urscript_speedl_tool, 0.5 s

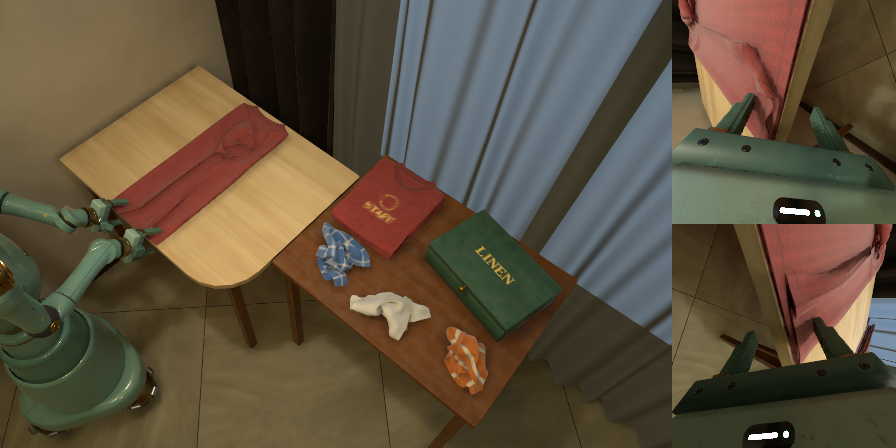R -610 1631 962, 50 65 57, 42 -76 49, 78. L -747 1630 1081, 51 64 58, -42 77 -48, 78. Base. Camera 1615, 1 84 54, 100 -2 0

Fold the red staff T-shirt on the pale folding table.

speedl(in_tool([0.000, -0.005, 0.003, 0.00, 0.00, 0.00]), a=5) # right
rq_move(74) # right
speedl(in_tool([0.000, 0.003, 0.003, 0.00, 0.00, 0.00]), a=5) # left
rq_move(74) # left
set_base([0.000, 0.000, 0.000])
